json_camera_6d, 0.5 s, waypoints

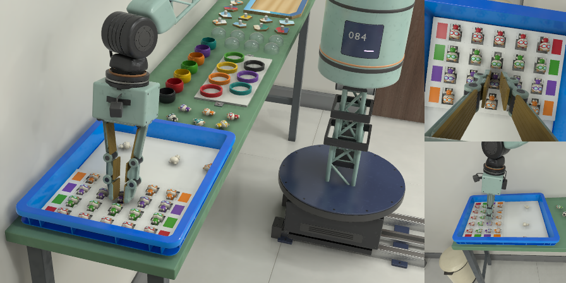R -197 104 1392, -9 94 32, -96 -17 24, 21. Camera 847, 3 -86 -51
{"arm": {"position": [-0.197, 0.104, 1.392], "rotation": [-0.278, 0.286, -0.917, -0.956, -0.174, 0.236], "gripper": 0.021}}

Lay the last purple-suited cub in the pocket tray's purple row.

{"arm": {"position": [-0.197, 0.104, 1.391], "rotation": [-0.278, 0.287, -0.917, -0.956, -0.174, 0.236], "gripper": 0.033}}
